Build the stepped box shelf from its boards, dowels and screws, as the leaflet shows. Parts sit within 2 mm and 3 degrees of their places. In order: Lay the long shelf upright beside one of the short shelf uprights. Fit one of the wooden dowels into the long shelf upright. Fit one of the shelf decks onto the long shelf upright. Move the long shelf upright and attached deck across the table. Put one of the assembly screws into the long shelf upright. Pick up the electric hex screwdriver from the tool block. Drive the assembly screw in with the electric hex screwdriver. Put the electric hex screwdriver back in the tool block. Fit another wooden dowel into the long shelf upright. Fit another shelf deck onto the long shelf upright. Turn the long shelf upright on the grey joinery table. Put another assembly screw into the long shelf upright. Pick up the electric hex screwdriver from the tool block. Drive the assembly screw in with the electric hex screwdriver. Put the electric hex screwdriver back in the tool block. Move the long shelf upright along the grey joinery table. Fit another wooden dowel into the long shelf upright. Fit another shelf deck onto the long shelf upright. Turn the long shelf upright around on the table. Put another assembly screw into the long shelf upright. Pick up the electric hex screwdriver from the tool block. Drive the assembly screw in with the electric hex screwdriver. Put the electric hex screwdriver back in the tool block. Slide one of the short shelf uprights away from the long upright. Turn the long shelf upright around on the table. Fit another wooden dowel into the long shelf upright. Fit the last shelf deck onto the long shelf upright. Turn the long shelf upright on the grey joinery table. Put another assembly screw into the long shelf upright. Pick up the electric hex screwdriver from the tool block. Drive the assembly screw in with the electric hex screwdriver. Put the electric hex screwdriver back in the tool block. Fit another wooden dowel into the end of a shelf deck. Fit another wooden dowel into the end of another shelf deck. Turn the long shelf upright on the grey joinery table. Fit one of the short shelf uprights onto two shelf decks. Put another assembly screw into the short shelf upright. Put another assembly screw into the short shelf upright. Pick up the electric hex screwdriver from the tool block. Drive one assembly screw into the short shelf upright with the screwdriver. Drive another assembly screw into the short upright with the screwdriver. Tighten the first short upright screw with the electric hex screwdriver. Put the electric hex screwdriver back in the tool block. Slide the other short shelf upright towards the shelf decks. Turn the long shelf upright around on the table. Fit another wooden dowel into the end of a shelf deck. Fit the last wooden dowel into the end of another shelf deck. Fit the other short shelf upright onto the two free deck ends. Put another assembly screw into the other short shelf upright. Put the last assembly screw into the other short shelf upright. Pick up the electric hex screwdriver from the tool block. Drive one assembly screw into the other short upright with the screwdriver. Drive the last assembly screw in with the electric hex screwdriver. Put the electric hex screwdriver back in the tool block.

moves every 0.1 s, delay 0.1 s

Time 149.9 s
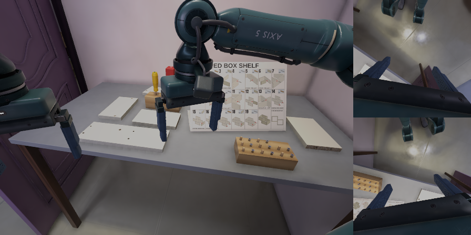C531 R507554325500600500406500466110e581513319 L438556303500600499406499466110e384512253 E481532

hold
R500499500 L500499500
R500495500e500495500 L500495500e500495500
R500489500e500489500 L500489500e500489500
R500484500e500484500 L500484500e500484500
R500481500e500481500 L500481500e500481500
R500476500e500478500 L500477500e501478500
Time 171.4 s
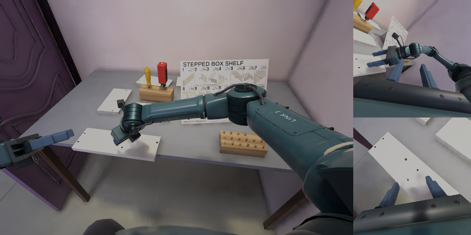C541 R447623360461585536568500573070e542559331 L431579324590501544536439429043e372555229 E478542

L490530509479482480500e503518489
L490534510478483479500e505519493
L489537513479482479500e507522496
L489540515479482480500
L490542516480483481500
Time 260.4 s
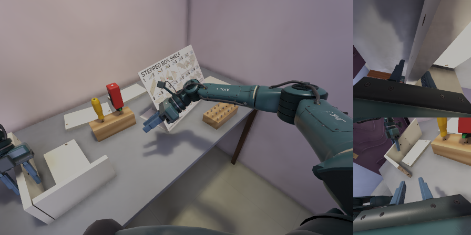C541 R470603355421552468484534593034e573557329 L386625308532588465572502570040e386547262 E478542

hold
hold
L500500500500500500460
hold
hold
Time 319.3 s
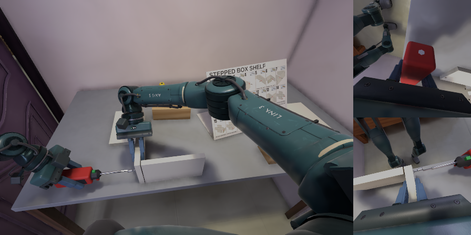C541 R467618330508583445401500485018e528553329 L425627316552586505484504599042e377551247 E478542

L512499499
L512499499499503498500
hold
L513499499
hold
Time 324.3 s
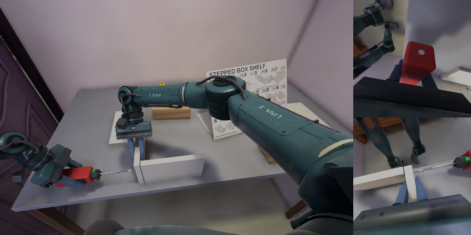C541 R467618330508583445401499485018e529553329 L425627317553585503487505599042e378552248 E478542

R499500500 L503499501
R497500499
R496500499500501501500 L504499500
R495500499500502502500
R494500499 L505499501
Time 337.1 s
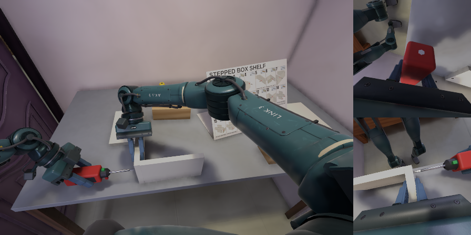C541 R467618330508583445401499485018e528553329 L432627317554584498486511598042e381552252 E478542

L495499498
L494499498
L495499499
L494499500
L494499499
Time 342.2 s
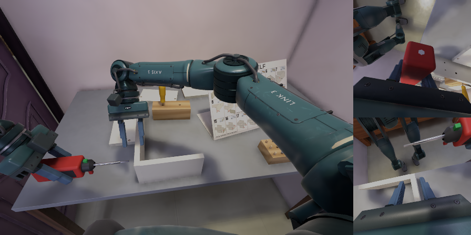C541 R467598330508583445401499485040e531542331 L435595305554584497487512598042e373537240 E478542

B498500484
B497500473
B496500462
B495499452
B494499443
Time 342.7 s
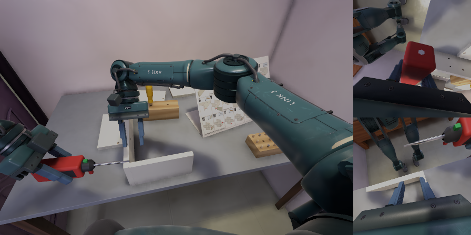C541 R467598330508583445401500485040e529542332 L435595305554584497487512598042e373537237 E478542

B493500435
B492500429
B491500425
B491500423
B491500421
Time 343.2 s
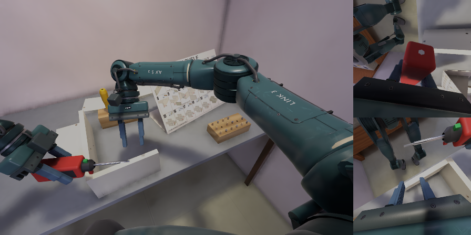C541 R467598330508583445401499485040e532542331 L435595305554584497487512598042e373537240 E478542

B491500422
B492500425
B492500429
B493500434
B494500441
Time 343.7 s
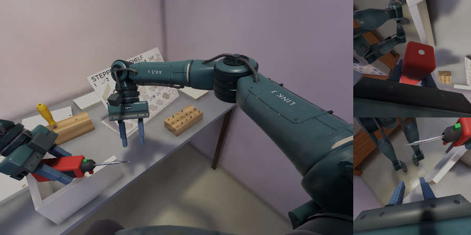C541 R467598330508583445401499485040e529542332 L435595305554584497487512598042e373537237 E478542

B495500450
B495500460
B496500470
B498500481
hold
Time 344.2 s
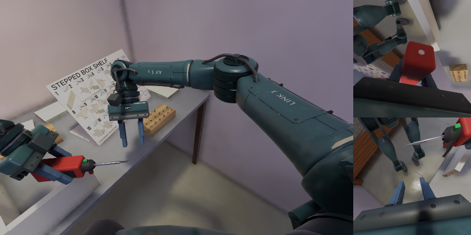C541 R467598330508583445401499485040e530542332 L435595305554584497487512598042e373537239 E478542

hold
hold
hold
hold
L496495505504504507500
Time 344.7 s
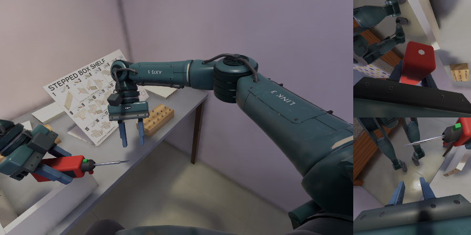C541 R467598330508583445401499485040e531542331 L435595305554584497487512598042e373537240 E478542

L492490512508509515500
L489487519511513521500
L485487524513514525500
L480487528514515527500
L478487531514516528500
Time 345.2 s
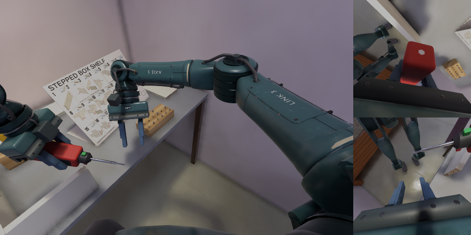C541 R467598330508583445401500485040e531542331 L428590314523597505506493600042e376529246 E478542

L477489534514516528500
L477490537514516528500
L477492539514516528500e516484518
L477493541513516528500
L478493544513516528500
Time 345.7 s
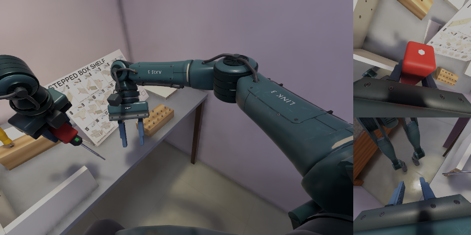C541 R467598330508583445401500485040e531542331 L416586333477593530543482589042e384520257 E478542

L480494546513515529500
L482495547513515529500
L485496545513515527500
L489498538511512522500e515506516
L493499528508509517500e513505513
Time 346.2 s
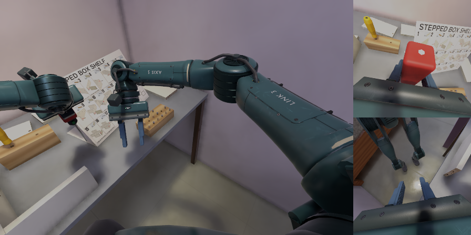C541 R467598330508583445401500485040e531542331 L406583357448563558572494569042e393520267 E478542

L497499515504505510500e507503507
Le502501502
hold
L500500500
L500499500
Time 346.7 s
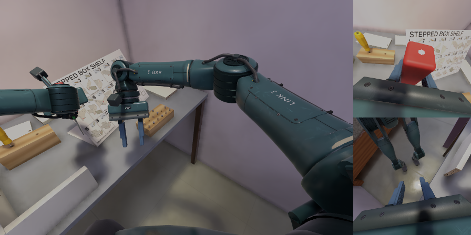C541 R467598330508583445401499485040e531542331 L405583363445553565576500565042e397522271 E478542

hold
hold
L499499499
hold
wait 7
L486500500501499500500
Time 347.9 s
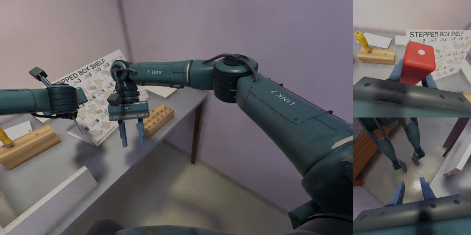C541 R467598330508583445401499485040e531542331 L404583363445553565576500565042e397521271 E478542

L471500500500498500500
L456500501500496500500
L449500502500495500500e488502489
L446500501500495500500e489503490
L446499501500495501500e491504492
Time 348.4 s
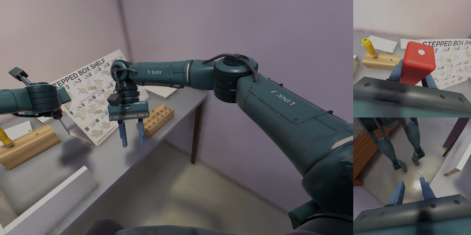C541 R467598330508583445401499485040e531542331 L390584363443553562573500568042e392523267 E478542

L445501501500495501500e492507493
L448501502500495500500e495508497
L456502504500496500500
L466503508
L476505511500499500500
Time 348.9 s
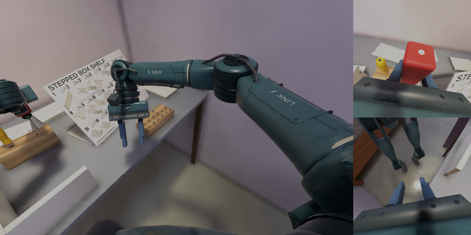C541 R467598330508583445401499485040e532542331 L359585364436553556566500575042e389527264 E478542

L483505512
L492503508
L499501503
hold
hold
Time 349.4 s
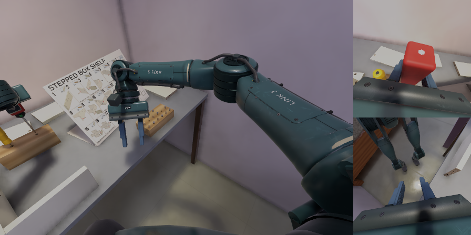C541 R467598330508583445401500485040e531542331 L351587368436553555565501576042e391532268 E478542

hold
hold
L501499501
hold
hold
hold
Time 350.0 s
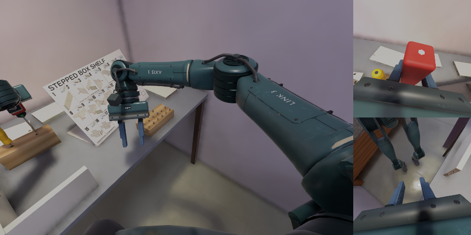C541 R467598330508583445401499485040e531542331 L351587369436553555566500575042e392532268 E478542

L501503500
L501508499
L500510499500499501500
L499509499
L500505499
hold
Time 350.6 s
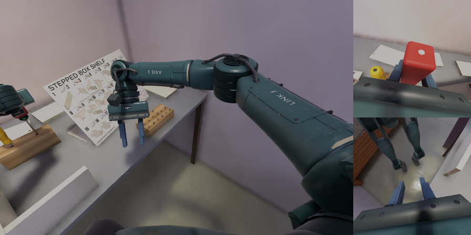C541 R467598330508583445401499485040e531542331 L351591369435553555565501576042e392535269 E478542

hold
hold
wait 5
L500504500
L500511499
L500518500
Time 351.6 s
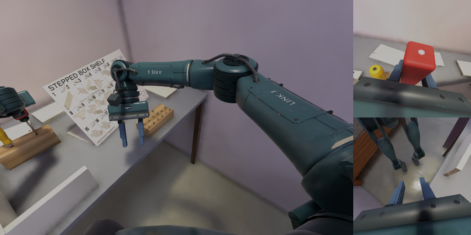C541 R467598330508583445401499485040e531542331 L351593369435553555565501576042e392535269 E478542

L500521500
L500519500
L500516500
L500512500
L500510499
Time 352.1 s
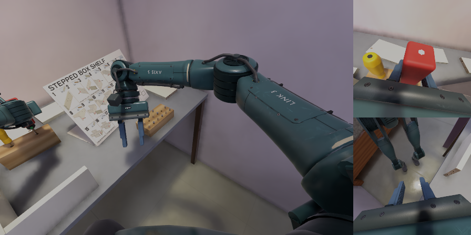C541 R467598330508583445401499485040e531542331 L351603369435553555565501576042e394542271 E478542

hold
hold
hold
hold
L500500500500500500528
hold
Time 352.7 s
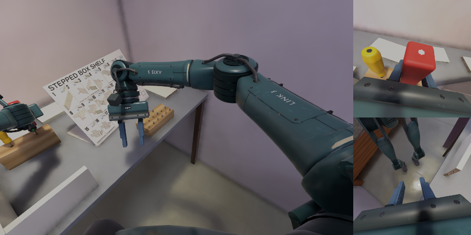C541 R467598330508583445401499485040e531542331 L351605368435553555565501576042e395544271 E478542

hold
hold
hold
hold
hold
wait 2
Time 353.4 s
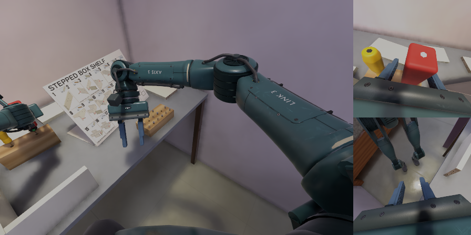C541 R467598330508583445401499485040e531542331 L351605369435553555565501576070e395544271 E478542

hold
L505500496e498492498
L513500489
L519498483
L522498480
L525495478
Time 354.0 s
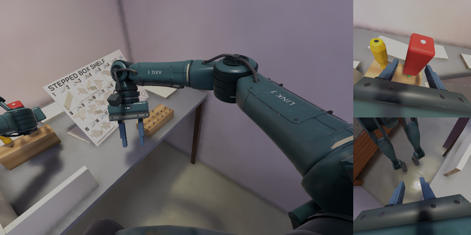C541 R467598330508583445401499485040e531542331 L356605364435553555565501576070e392540269 E478542

L528491475
L528489476
L524490479e494486492
L516493486
L506497494
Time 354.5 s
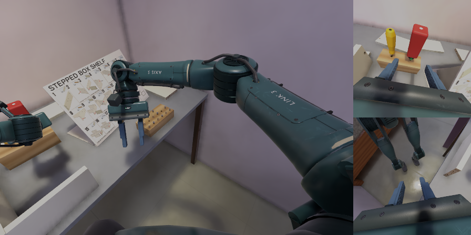C541 R467598330508583445401499485040e531542331 L371601351435553555565501576070e386532262 E478542

L501499499
hold
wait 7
B500500501
B501502506
B503505518
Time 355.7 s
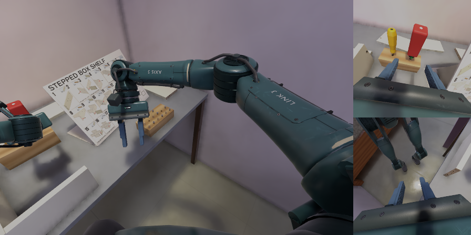C541 R467598330508583445401499485040e531542331 L372600350435553555565501576070e385531261 E478542

B505508532
B507511545
B508514556
B509516564
B510518570
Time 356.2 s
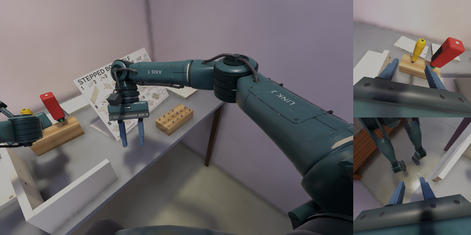C541 R467598330508583445401499485040e531542331 L371600350435553555565501576070e385531261 E478542

B510519574
B510519575
B510518572
B509517567
B508515560
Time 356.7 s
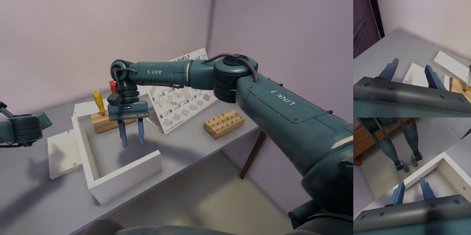C541 R467598330508583445401500485040e531542331 L372600350435553555565501576070e385531261 E478542

B507513551
B506510539
B504506526
B502503512
hold
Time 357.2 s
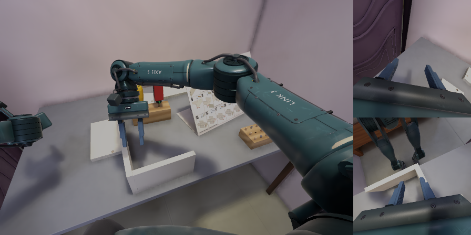C541 R467598330508583445401500485040e532542331 L372600351435553555565501576070e386531261 E478542

hold
hold
hold
R513502505498504501483
R527505510497509502500
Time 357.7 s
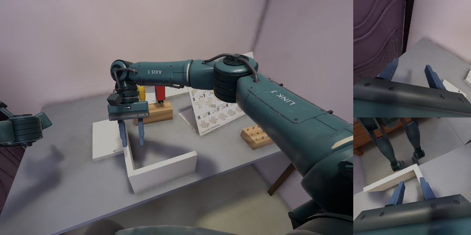C541 R467598330508583445401499485040e531542331 L372600350435553555565501576070e385531261 E478542

R540507514495514502500
R547507515494517503500
R551506516494519503500
R552506516494519502500
R552505515494520502500e556502490
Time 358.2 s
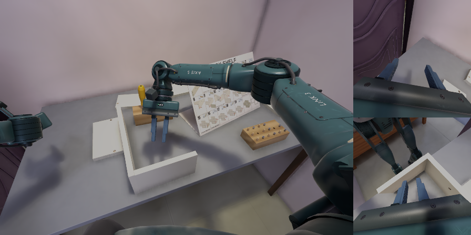C541 R485600337491579439400495507023e558546333 L372600350435553555565501576070e385531261 E478542

R552505514495521502500
R553504513495522502500
R553504513495522501500
R553505513496523501500
R552505513496524501500
